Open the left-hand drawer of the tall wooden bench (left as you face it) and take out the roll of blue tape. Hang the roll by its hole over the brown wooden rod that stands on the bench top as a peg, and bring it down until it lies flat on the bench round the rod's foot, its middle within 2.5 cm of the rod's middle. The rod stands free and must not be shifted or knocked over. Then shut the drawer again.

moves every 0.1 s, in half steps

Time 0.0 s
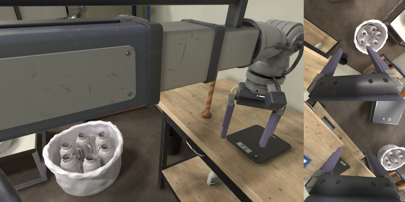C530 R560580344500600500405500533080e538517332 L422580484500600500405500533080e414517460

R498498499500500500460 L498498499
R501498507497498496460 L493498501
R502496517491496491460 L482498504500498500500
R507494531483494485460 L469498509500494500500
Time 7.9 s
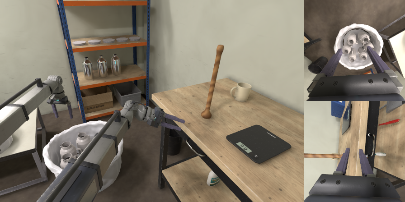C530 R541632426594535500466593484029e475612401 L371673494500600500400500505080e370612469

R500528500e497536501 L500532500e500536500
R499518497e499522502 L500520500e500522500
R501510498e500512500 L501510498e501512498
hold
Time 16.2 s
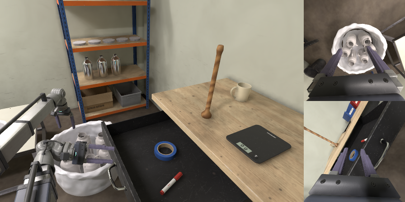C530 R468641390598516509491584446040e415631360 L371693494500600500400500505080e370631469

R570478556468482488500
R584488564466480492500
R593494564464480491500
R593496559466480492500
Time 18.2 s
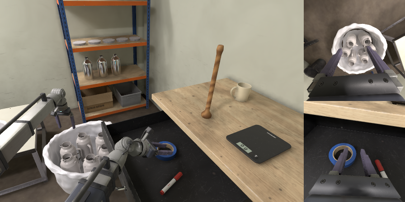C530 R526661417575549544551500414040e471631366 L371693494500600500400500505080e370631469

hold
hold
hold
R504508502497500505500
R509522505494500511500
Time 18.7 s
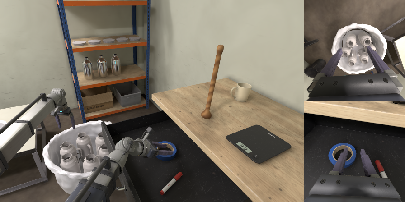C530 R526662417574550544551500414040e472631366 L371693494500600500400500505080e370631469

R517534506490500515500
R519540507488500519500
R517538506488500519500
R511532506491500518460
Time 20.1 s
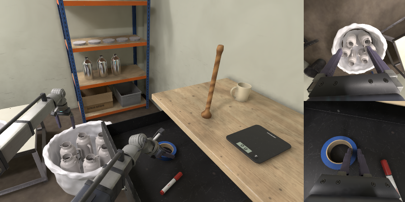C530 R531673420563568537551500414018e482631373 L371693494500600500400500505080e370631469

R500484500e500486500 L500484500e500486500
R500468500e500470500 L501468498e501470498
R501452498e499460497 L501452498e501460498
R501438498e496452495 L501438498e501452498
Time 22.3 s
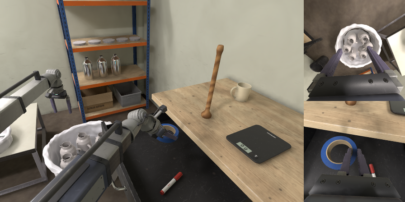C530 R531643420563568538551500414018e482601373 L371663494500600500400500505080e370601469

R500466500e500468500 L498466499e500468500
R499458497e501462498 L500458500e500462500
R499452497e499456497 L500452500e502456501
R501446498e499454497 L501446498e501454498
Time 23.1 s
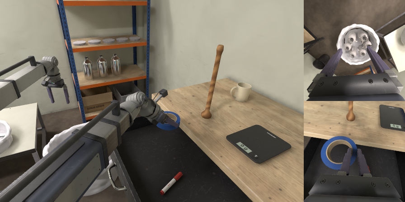C530 R531625420564567538551500414018e481583373 L371646494500600500400500505080e370583469

R501442498e499452497 L498436499e500452500
R501444498e500454500 L499438497e501454498
R500442500e498452499 L501436498e501452498
R500444500e498454499 L501436498e502454501
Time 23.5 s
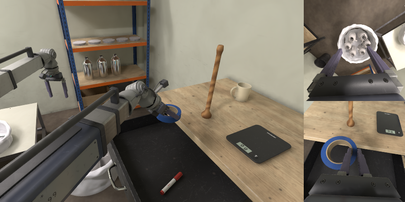C530 R531614420564567538551500414018e481573373 L371635494500600500400500505080e370573469

R500444500e498454499 L500436500e500454500
R499444497e499454497 L500436500e500454500
R499442497e499452497 L500436500e500452500
R499446497e501454498 L499438497e501454498
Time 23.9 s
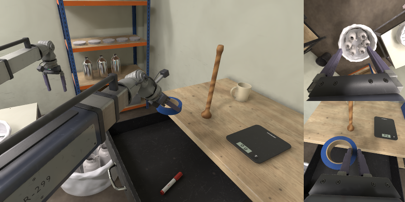C530 R531605420564567538551500414018e481563372 L371626494500600500400500505080e370563469

R500446500e500454500 L499438497e501454498
R501444498e500452500 L499436497e501452498
R501442498e499452497 L500436500e500452500
R499442497e499454497 L500436500e502454501
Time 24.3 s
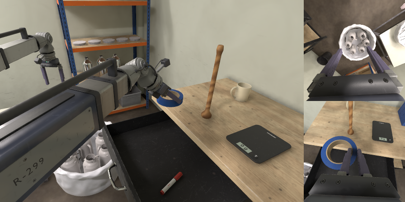C530 R531594420564567538551500414018e481553373 L371615494500600500400500505080e370553469

R500446500e500452500 L500438500e500452500
R500446500e500454500 L501438498e501454498
R501446498e500454500 L501438498e501454498
R499444497e499454497 L501438498e501454498
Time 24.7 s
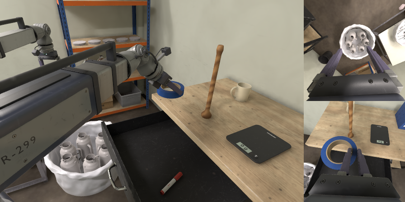C530 R531586420564567538551500414018e481543373 L371606494500600500400500505080e370543469

R499444497e499452497 L498438499e500452500
R498442499e498452499 L498436499e500452500
R500444500e498452499 L498436499e500452500
R500442500e498452499 L501436498e501452498
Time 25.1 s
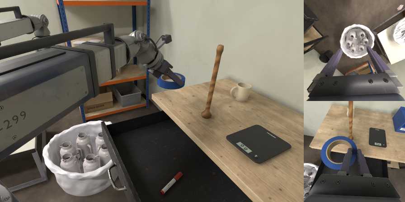C530 R531574420564567538551500414018e481533373 L371595494500600500400500505080e370533469

R501444498e501452498 L501438498e501452498
R499444497e499452497 L501438498e501452498
R499444497e499454497 L499436497e501454498
R501442498e499452497 L499436497e501452498
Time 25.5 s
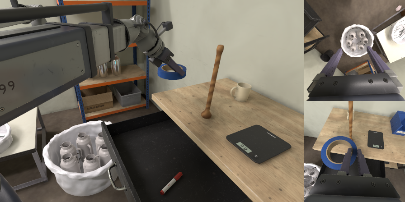C530 R531565420564567538551500414018e481523373 L371586494500600500400500505080e370523469

R501444498e500452500 L500436500e500452500
R501444498e500454500 L500438500e502454501
R498444499e498452499 L501438498e500452500
R498448499e500452500 L499440497e501452498
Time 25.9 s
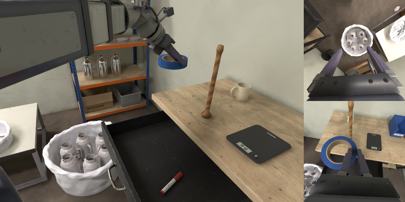C530 R531554420564567538551500414018e481513373 L371575494500600500400500505080e370513469

R499452497e504454502 L499446497e501454498
R501460498e505456503 L500454500e500456500
R501468498e504468502 L501466498e500468500
R501478498e502480501 L501478498e500480500
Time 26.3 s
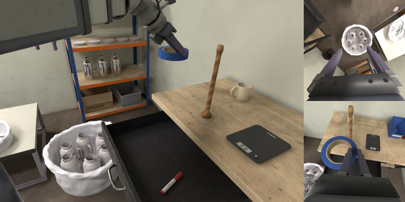C530 R531547420563568538551500414018e482505373 L371567494500600500400500505080e370505469

R499486497e500488500 L499486497e501488498
hold
hold
hold
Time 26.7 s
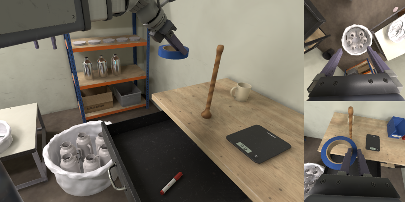C530 R531546420563568538551500414018e482503373 L371566494500600500400500505080e370503469

R521494511502502496500 L500498500
R546488524505504496500
R573484538506506492500
R589480546507508490500
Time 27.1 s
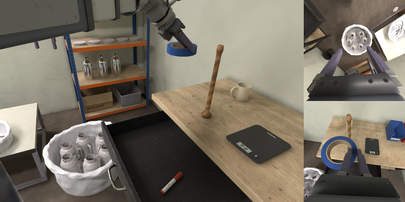C530 R541544425566565537549501413018e487503378 L371566494500600500400500505080e370503469

R600478551506510489500
R601478552506510489500
R601478552506508489500
R600480550505508491500
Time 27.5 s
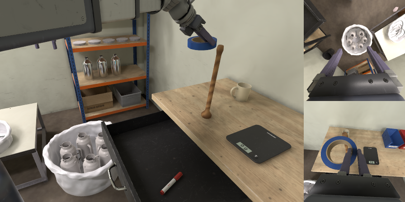C530 R562540436573559535543500410018e502503391 L371566494500600500400500505080e370503469

R600484547504508493500
R597486543503506495500
R581488535503504495500
R561490525502504496500
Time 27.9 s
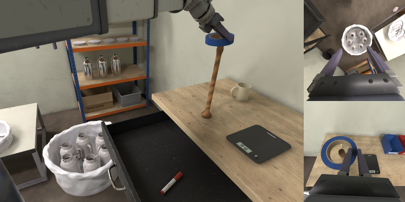C530 R580539444576556532539500408018e518503402 L371566494500600500400500505080e370503469

R532492512
hold
hold
hold
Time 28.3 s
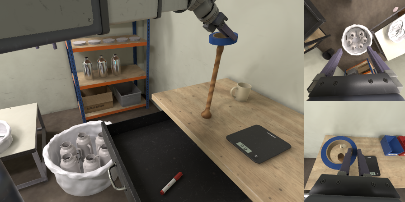C530 R583538446577555532538500408018e521503404 L371566494500600500400500505080e370503469

R499496497
hold
R501498498
R501504498498500504500
R500514496495500509500
R500524496494500515500
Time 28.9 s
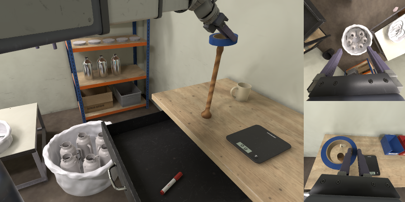C530 R583539445576557531538500408018e522503405 L371566494500600500400500505080e370503469

R502530496494500517500
R501526498494500517500
R498520499495500513500
R498510499
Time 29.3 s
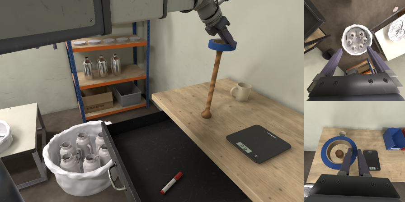C530 R584545445569567528538500408018e527503406 L371566494500600500400500505080e370503469

hold
R499498497500500500500
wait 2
R499498497 L499500497
R499504497 L499504497
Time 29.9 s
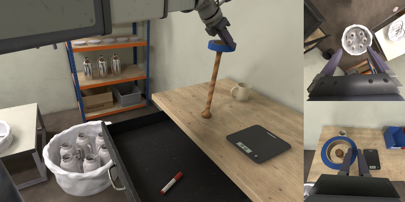C530 R584546445568568528538500408018e527503407 L371566494500600500400500505080e370503469

R499512497e500514500 L499512497e501514498
R498520499e500522500 L499520497e502522501
R498526499e500530500 L499528497e502530501
R498534499e500536500 L500534500e502536501
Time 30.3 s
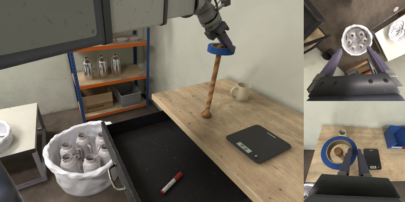C530 R584550445568568528538500408018e527507407 L371570494500600500400500505080e370507469

R499542497e502542501 L500540500e502542501
R499548497e504546502 L499548497e500546500
R501554498e505548503 L499554497e501548498
R501556498e507546504 L499558497e500546500
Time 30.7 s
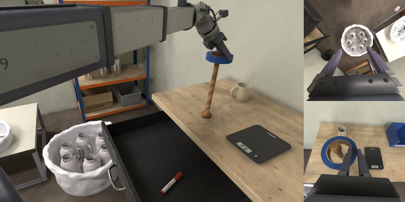C530 R584560445567568528538500408018e527517407 L371580494500600500400500505080e370517469

R499556497e505548503 L498558499e500548500
R499554497e502548501 L499560497e500548500
R499550497e500546500 L498556499e500546500
R499552497e502548501 L499560497e500548500
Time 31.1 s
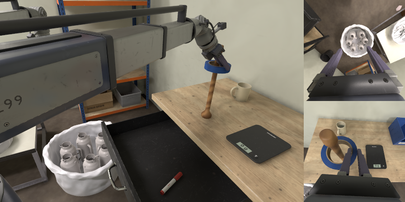C530 R584570445567569527538500408018e528527407 L371590494500600500400500505080e370527469

R498552499e500548500 L499560497e502548501
R498550499e502546501 L499558497e501546498
R499550497e500546500 L500558500e502546501
R499552497e502548501 L500558500e502548501
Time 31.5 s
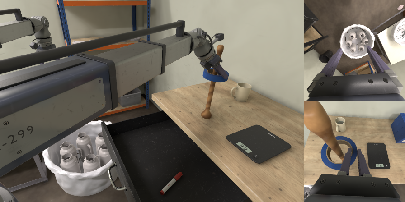C530 R584580445567569528538500408018e528537407 L371600494500600500400500505080e370537469

R499552497e502548501 L499560497e500548500
R498548499e500546500 L499556497e501546498
R499550497e500548500 L499556497e500548500
R498550499e502546501 L498556499e500546500
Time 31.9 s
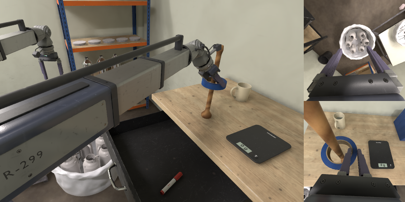C530 R584590445567569528538500408018e528547407 L371610494500600500400500505080e370547469

R501552498e502546501 L498558499e500546500
R498552499e502548501 L500558500e500548500
R499552497e502548501 L501558498e503548499
R499550497e500548500 L499558497e501548498
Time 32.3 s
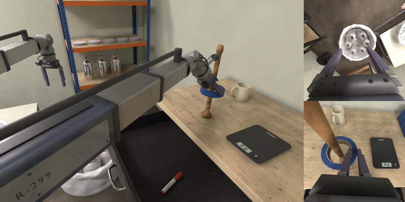C530 R584599445567569528538500408018e528557407 L371618494500600500400500505080e370557469

R501550498e502546501 L499556497e501546498
R498552499e502546501 L498558499e500546500
R498550499e500546500 L501558498e500546500
R498552499e500548500 L499558497e500548500
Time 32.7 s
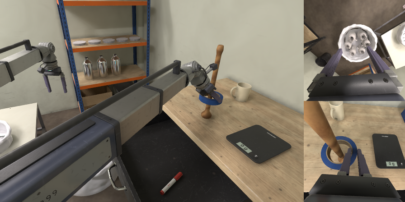C530 R584609445567569528538500408018e528567407 L371628494500600500400500505080e370567469

R499550497e502548501 L499558497e501548498
R499550497e500546500 L498556499e500546500
R499550497e500548500 L500556500e502548501
R500550500e502546501 L500558500e500546500
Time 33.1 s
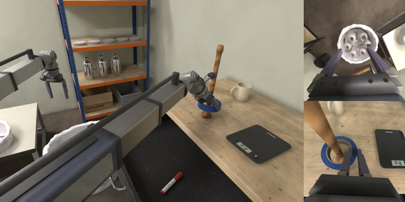C530 R584620445567569528538500408018e528577407 L371640494500600500400500505080e370577469

R500550500e502548501 L499558497e501548498
R499548497e500546500 L499556497e501546498
R499544497e498548499 L499552497e500548500
R499538497e495546497 L500544500e500546500
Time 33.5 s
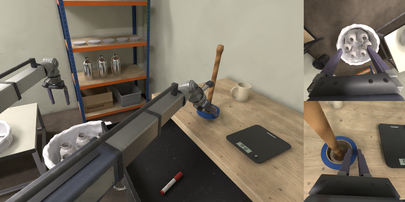C530 R584630445567569528538500408018e528587407 L371650494500600500400500505080e370587469

R498530499e496536498 L500534500e500536500
R498520499e498524499 L498520499e500524500
R498510499e502512501 L499510497e501512498
hold
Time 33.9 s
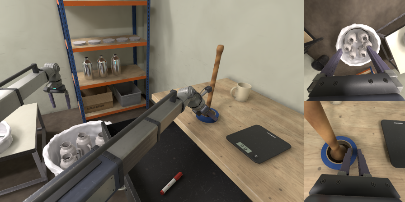C530 R584635445568568528538500408018e527592407 L371655494500600500400500505080e370592469

hold
hold
R501498498500500500510
R501498498500500500505
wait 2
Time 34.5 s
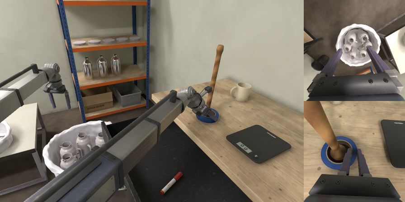C530 R584635445568568528538500408020e527593407 L371655494500600500400500505080e370593469

hold
hold
R498496499
R496488498503500495500
R494478495506500489500
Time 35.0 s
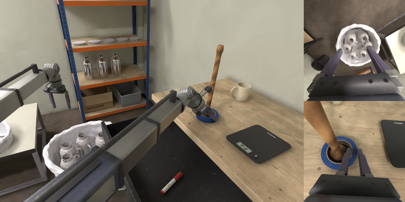C530 R584635445568567528538500408023e527593406 L371655494500600500400500505080e370593469

R486466488506500483500
R472458484508500480500
R449458481508500480500
R430466479508500484500
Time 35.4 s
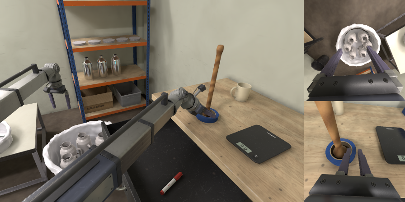C530 R578628443577556532538500408023e517593401 L371655494500600500400500505080e370593469

R409480489
R393494499503498499500
R385504504500498504500
R381508504499498506500
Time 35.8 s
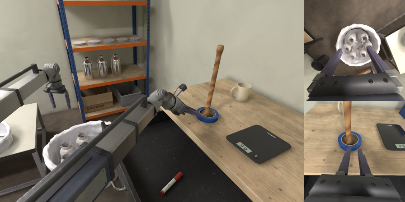C530 R557626442578553534539501408023e498593398 L371655494500600500400500505080e370593469

R383510500499498506500
R383510496498498508500
R384510490497498505500
R381510486497498505500
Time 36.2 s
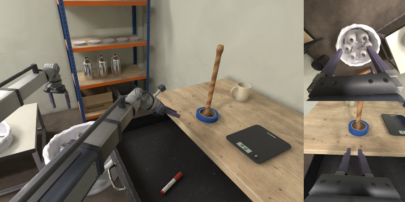C530 R533628441575557534540502408023e479593396 L371655494500600500400500505080e370593469

R384510481499498506500
R384508476499498506500
R385508470497498505500
R388508465497498505500
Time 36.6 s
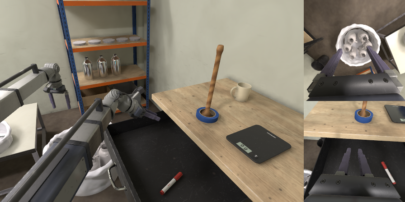C530 R509630437572560534541502409023e460593391 L371655494500600500400500505080e370593469

R389508458497498505500
R389506454
R393506449498498504500
R396506444496498503500
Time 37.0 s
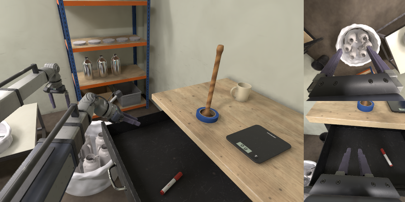C530 R489631430571562534542502409023e442593382 L371655494500600500400500505080e370593469

R402506438496498503500
R402504433
R407504427498500504500
R414502426
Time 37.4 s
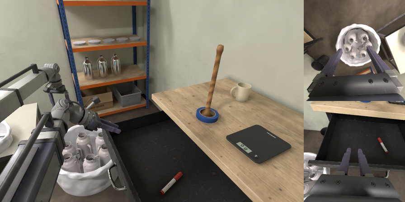C530 R469632417569563534543501410023e427593369 L371655494500600500400500505080e370593469

R432502436497500501500
R451500450
R474500471
hold
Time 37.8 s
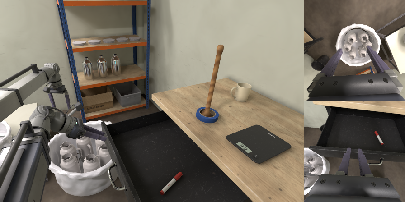C530 R455633405569564533543500410023e419593360 L371655494500600500400500505080e370593469

hold
hold
hold
hold
R501506498e500508500 L500504500e500508500
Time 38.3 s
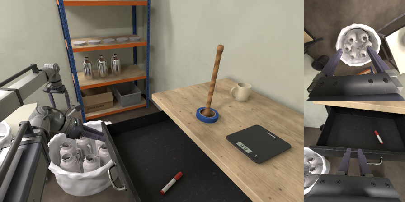C530 R455633405569564533543500410023e419593360 L371655494500600500400500505080e370593469

R501518498e500520500 L500518500e500520500
R500534500e500536500 L501534498e500536500
R502546501e502544501 L501546498e501544498
R502558501e504548502 L501556498e501548498
